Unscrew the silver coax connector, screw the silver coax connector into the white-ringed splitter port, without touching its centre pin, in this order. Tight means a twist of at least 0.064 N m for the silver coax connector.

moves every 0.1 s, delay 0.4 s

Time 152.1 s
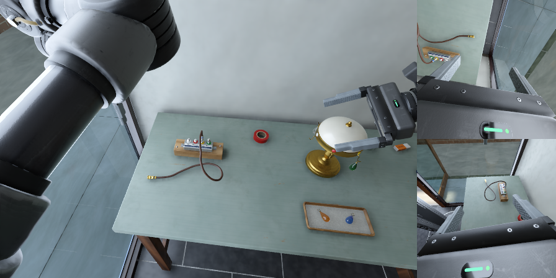C549 R572593338414549515506481598110e652575270 L431611360500600500401500512110e480533327

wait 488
L506504510502503498460e496493500
L513509524505506496460e491486500
L526516546510512493460e482481502
L536523563514518491460e478492507
L547528579520526490460e477511513
L550531586524532492472e485538516
L548529581525536496500e495561514
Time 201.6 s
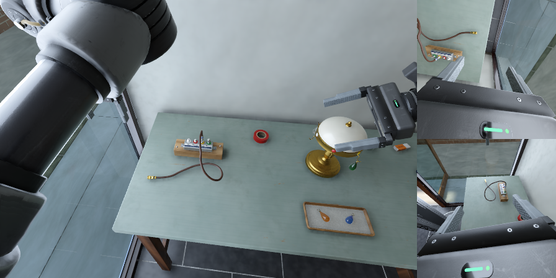C549 R572593338414549515506481598110e652575270 L434613366503600504401503517088e478531327

L544526569525538501500e500572511
L540521551522539504500e500571505
L536516538520540507500e496561502
L532512526517541509500e492549501
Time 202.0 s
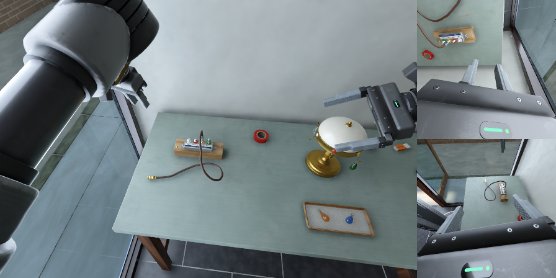C549 R572593338414549515506481598110e652575270 L451624395519595524414505550038e471534331

L529510518514542510500e489539501
L527506510512543511500e489531499
L527505503510545511500e493524499
L526504496509546511500e499524496
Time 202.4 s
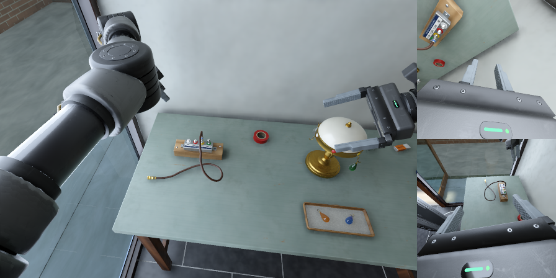C549 R572593338414549515506481598110e652575270 L465631414529588537450482584038e469559334

L526503491508547511500e503526494
L527503486508549511500e506532491
L527503482507551511500e506537488
L528504475507554512500e506542485
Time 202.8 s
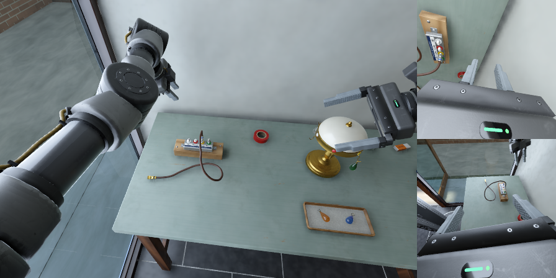C550 R572593338414549515506481598110e652575270 L475633418536588531505465593038e464571334

L527506469507555514500e506543483
L526510462507556517500
L523512459507555519500
L519514458505550521500
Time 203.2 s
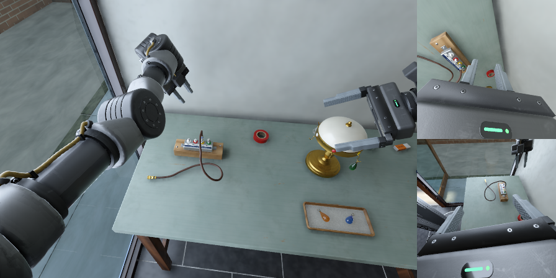C549 R572593338414549515506481598110e652575270 L485633413538591515565462566038e466581331

L514514462503541520500
L509511470502530516500
L505508479501520511500
L503504489500510506500
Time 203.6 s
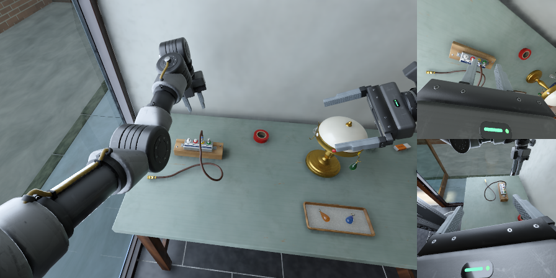C549 R572593338414549515506481598110e652575270 L494637399521598502598479502038e468596325

hold
hold
hold
hold
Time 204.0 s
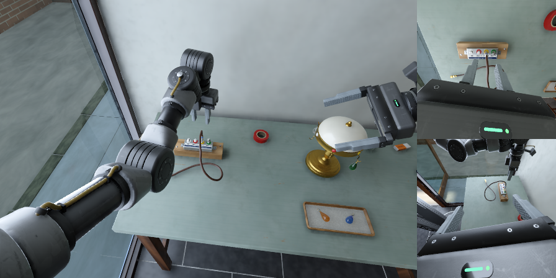C549 R572593338414549515506481598110e652575270 L497640389501600500594499466038e470605319

hold
hold
hold
hold
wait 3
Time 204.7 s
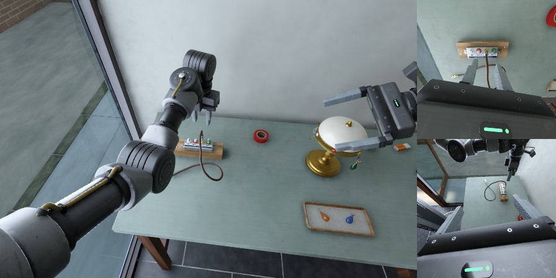C549 R572593338414549515506481598110e652575270 L498641389500600500594500465038e470605319

hold
hold
hold
hold
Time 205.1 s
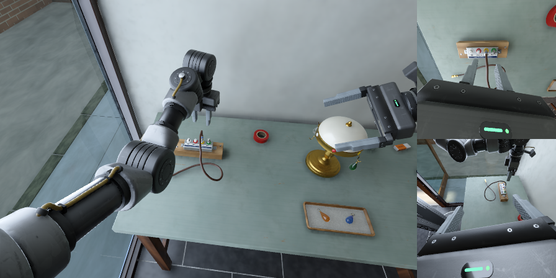C549 R572593338414549515506481598110e652575270 L498641389500600500594500465038e470605319

hold
hold
hold
hold
hold
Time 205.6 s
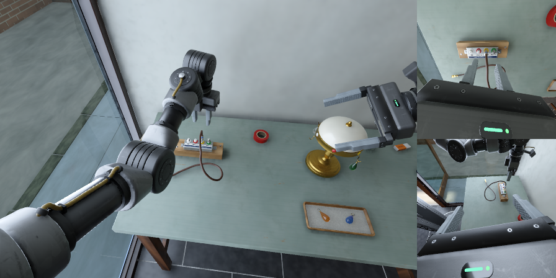C549 R572593338414549515506481598110e652575270 L498641389500600500594500465038e470605319

hold
hold
hold
hold
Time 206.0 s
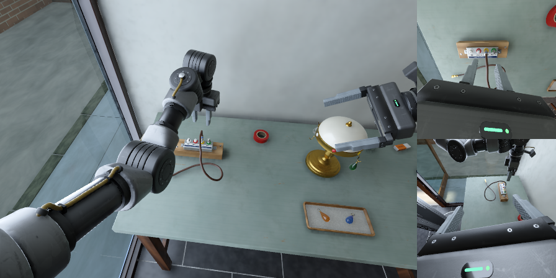C549 R572593338414549515506481598110e652575270 L498641389500600500594500465038e470605319

hold
hold
hold
hold
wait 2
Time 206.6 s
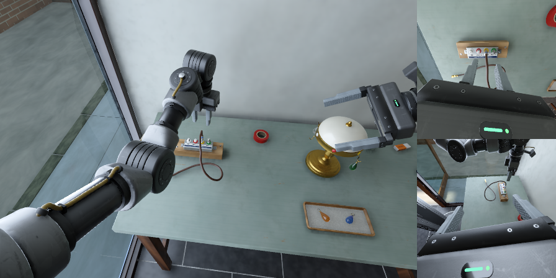C549 R572593338414549515506481598110e652575270 L498641389500600500594500465038e470605319

hold
hold
hold
hold
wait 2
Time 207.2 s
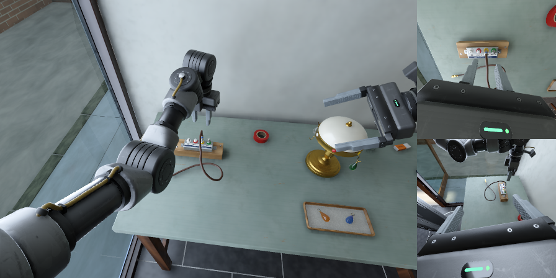C549 R572593338414549515506481598110e652575270 L498641389500600500594500465038e470605319

hold
hold
hold
hold
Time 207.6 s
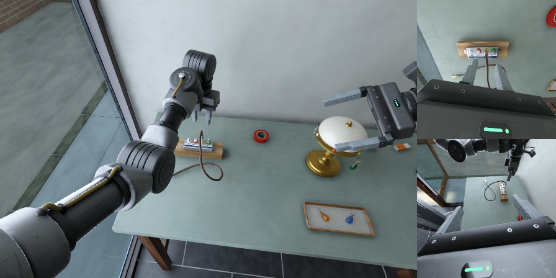C549 R572593338414549515506481598110e652575270 L498641389500600500594500465038e470605319

hold
hold
hold
hold
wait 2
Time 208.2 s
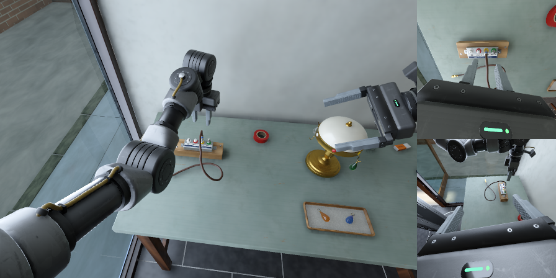C549 R572593338414549515506481598110e652575270 L498641389500600500594500465038e470605319

hold
hold
hold
hold
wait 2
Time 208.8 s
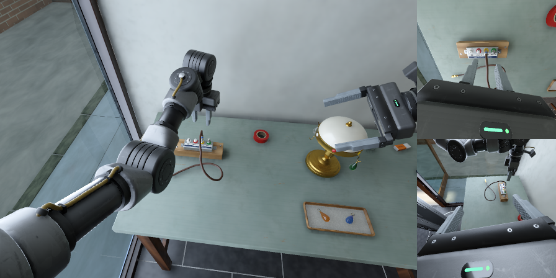C549 R572593338414549515506481598110e652575270 L498641389500600500594500465038e470605319

hold
hold
hold
hold
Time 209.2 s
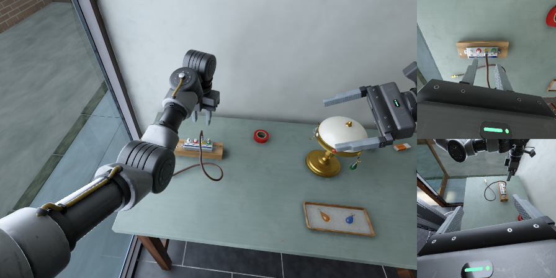C549 R572593338414549515506481598110e652575270 L498641389500600500594500465038e470605319

hold
hold
hold
hold
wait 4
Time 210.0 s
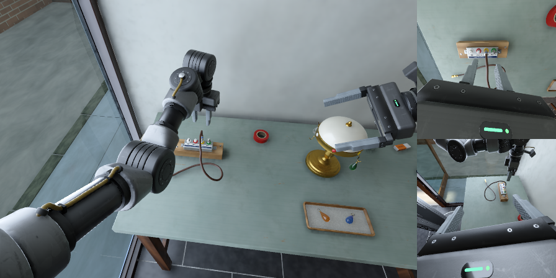C549 R572593338414549515506481598110e652575270 L498641389500600500594500465038e470605319

L499507499500499500500
L499516499500497500500
L499525498500496500500
L500527499
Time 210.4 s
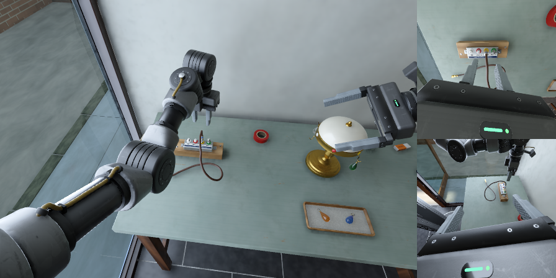C549 R572593338414549515506481598110e652575270 L498641389500600500594500465038e470605319

L500530499500503500500e496504499
L500530500500510500492e494501502
L500526500500522500500e492496506
L499520500500532499487e491490510
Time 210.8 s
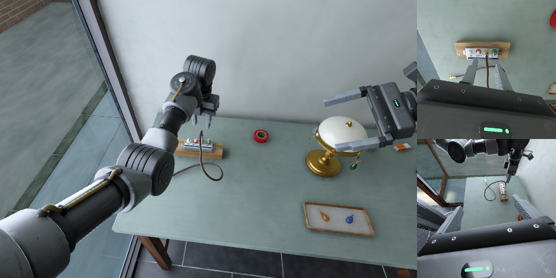C549 R572593338414549515506481598110e652575270 L498646388500600500595500468038e469607318

L499514500500538499500e489483514
L499512500500536499500e489478517
L500512500500524499500e491482513
L499512500500511499500e494489508
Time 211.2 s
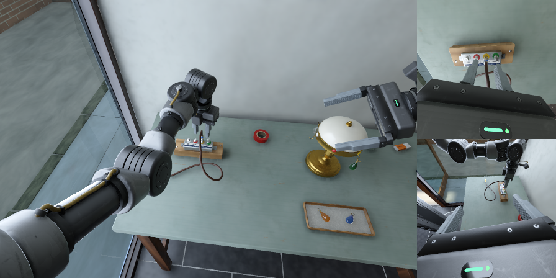C549 R572593338414549515506481598110e652575270 L498657388499600500590500456030e468608318

L501510499e497494504
L500506500500500500481e499495503
L500503500e499497502
hold
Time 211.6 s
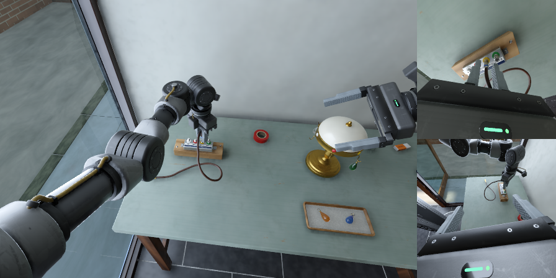C549 R572593338414549515506481598110e652575270 L497662388500600500563500422025e464601324

hold
hold
hold
hold
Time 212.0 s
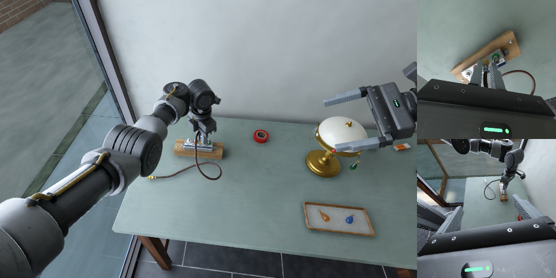C549 R572593338414549515506481598110e652575270 L497665388500600500561500421013e463599325

L501501499500478500500e500496502
L501501499500456500500
L500501499500441500500
L500501499499439499500
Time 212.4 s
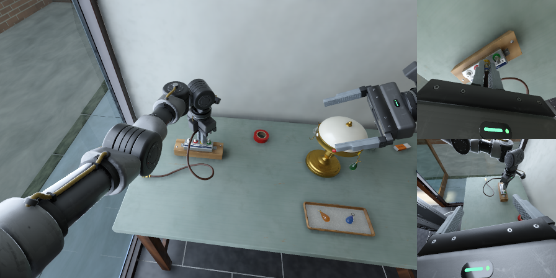C549 R572593338414549515506481598110e652575270 L497665388500600500561500421011e463599325

L500501499499438499500
L500501499500438500500
L500501499500438500500
L500501499500439500500
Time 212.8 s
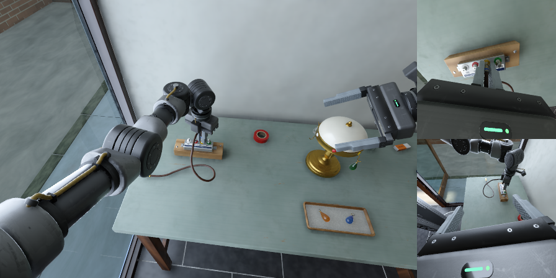C549 R572593338414549515506481598110e652575270 L498665388500600501589501455011e463600324

L500501499499439500500
L500501499499442500500
L500501499499457500500
L500501499500476500510
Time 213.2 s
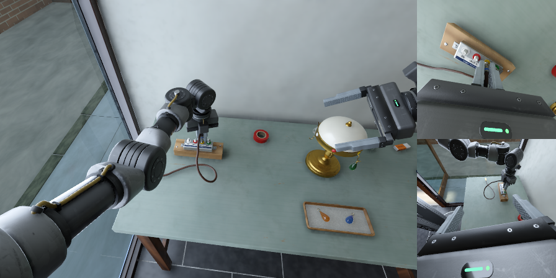C549 R572593338414549515506481598110e652575270 L497665388500600501594500533011e465607320

L500501499500491500504
hold
hold
L500500500500504500500
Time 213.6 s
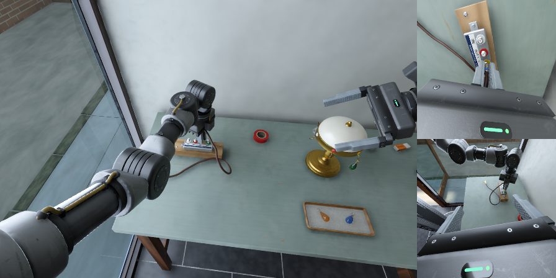C549 R572593338414549515506481598110e652575270 L497665388500600500549500587011e467610317

L500499500500523500500
L499499501500544500500
L499499501500558500500
L499499500500562500500e495490509
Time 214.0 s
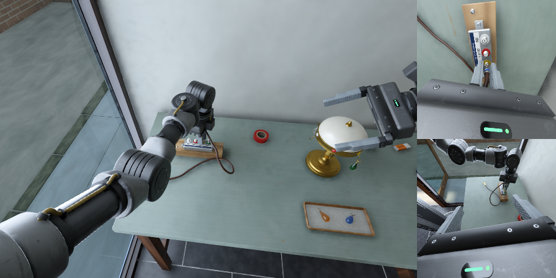C549 R572593338414549515506481598110e652575270 L498665388500600500541500591015e467610317

L499500499500562500500
L500499500500561500500
L500499500499561500500
L500499500499562499500e495478514
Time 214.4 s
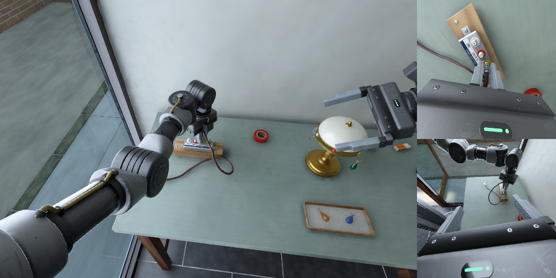C549 R572593338414549515506481598110e652575270 L497665388500600500578500562015e466608319

L500500500499562499500
L500501499500558499500
L500500499500542500500
L500500499500522500492
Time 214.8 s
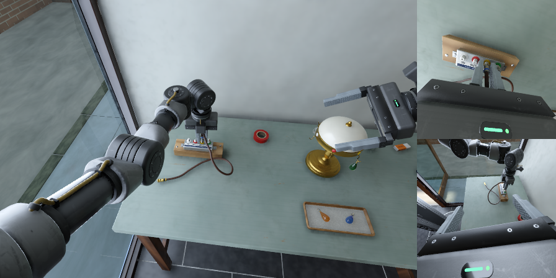C549 R572593338414549515506481598110e652575270 L497665388499600500599501486015e464602323

L500500500500506500500
L500501500500494499500
L501501499500474499500
L501500499500453499500e501518491
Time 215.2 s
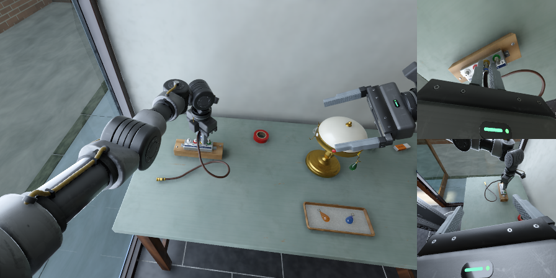C549 R572593338414549515506481598110e652575270 L497665388500600500564500423015e463595327

L501500499500440500496
L500501500500437500500e505525485
L500501500500436500500
L500501500500436499500
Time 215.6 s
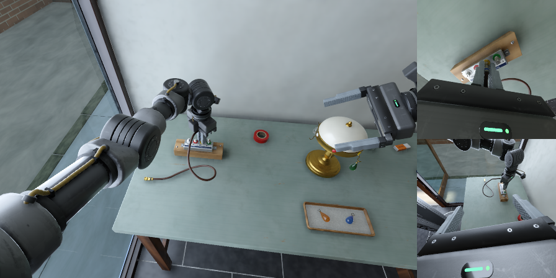C549 R572593338414549515506481598110e652575270 L497665388500600500567500426011e463595327

L500501500500436499500
L500501500500437500500
L500501500500436500500
L500501500500440500500
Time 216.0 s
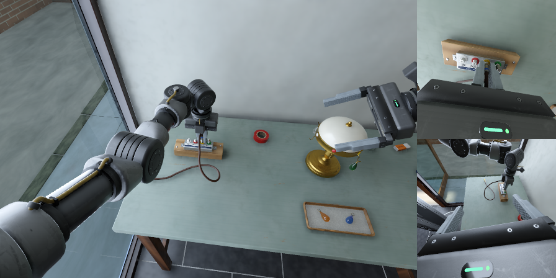C549 R572593338414549515506481598110e652575270 L497665389500600500600500496011e464603322

L500501499500458500500
hold
hold
hold
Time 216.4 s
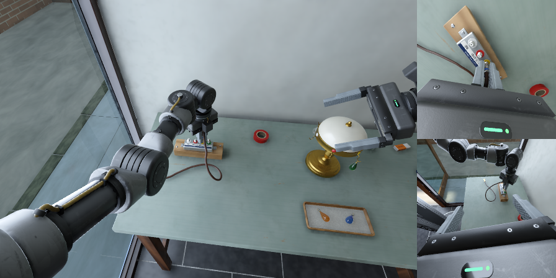C549 R572593338414549515506481598110e652575270 L498665389500600500572500570011e466609318

hold
L500501499499500500510
L500501499499500500504
hold
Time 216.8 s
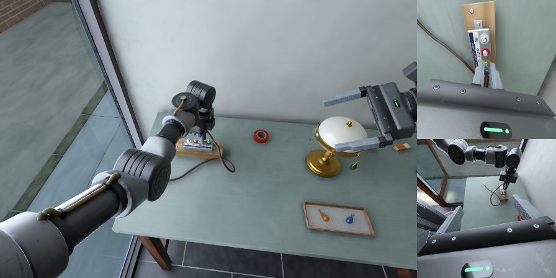C549 R572593338414549515506481598110e652575270 L498665388500600501542500591011e467610317

hold
L499499501500512500500
L499499501500533500500
L499499501500552500500
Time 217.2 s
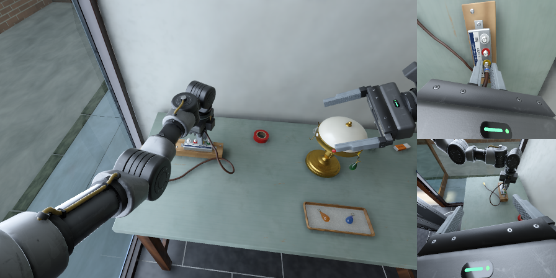C549 R572593338414549515506481598110e652575270 L498665388500600500542500591015e467610317

L499499500500560500500e495493507
L499499499500563499500
L500499499500562499500
L500500500500562499500
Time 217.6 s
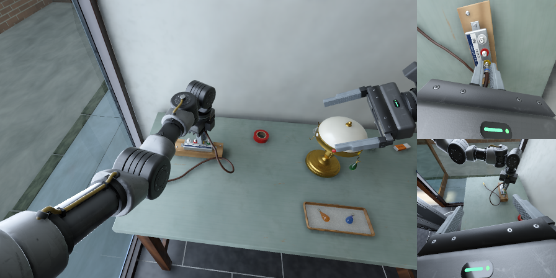C549 R572593338414549515506481598110e652575270 L497665388500600500557500582015e467609318

L500500500500561500500
L500500500500561500500
L500500500500561500500e497478512
L500501499499551500500
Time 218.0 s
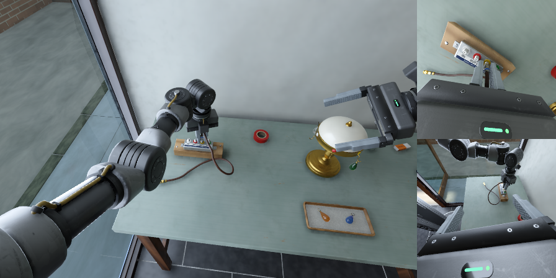C549 R572593338414549515506481598110e652575270 L497665388500600500599500515015e465605321

L500501498499533499500
L500500500500513499491
L499500500500501499500
L500500500500484500500
